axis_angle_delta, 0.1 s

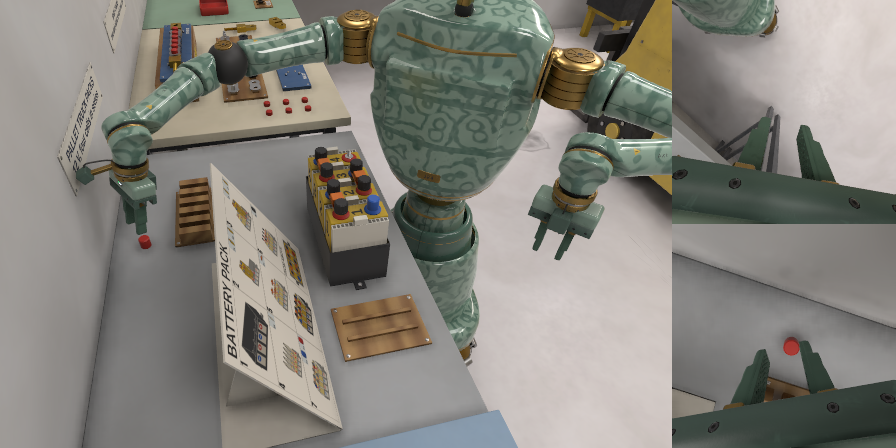R 640 -506 78, 19 -7 -98, -33 -94 0, 36. L 364 300 118, 0 0 -100, 17 99 0, 32. Base. Camera 1128 207 772, -66 -32 -68, -44 90 1

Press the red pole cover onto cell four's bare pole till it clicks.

right position: -0.2 0.4 0.1; rotation: -0.20 0.14 0.97 3.4
left position: 0.0 0.0 0.0
base: 0.0 0.0 0.0
